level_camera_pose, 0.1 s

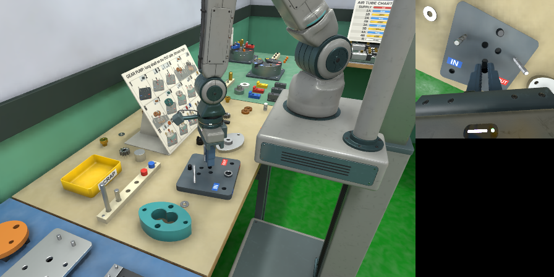R 4 485 670, -1 100 0, -25 0 97, 11. Base. Camera 550, 0 52 85, 100 0 0
R501621417499600500475500597011 B500500500

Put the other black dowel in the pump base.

R502622418500600500475500597006
